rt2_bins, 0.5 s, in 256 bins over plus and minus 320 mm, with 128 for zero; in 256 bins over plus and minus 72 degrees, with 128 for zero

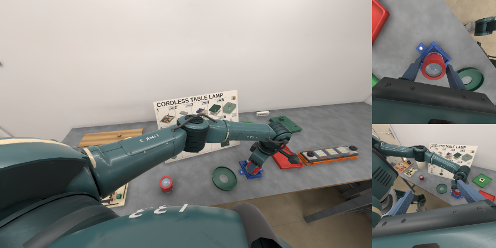R 288 -244 396, 28 84 -47, 96 -29 6, 110. L 493 -128 48, 0 0 -100, -88 47 0, 63. Base. Head 24 42. Camera 106 34 557, 68 30 -67, 41 -91 0

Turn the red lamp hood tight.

0 128 128 128 128 128 128 0 128 128 128 128 128 233 110 128 128 128 128 128
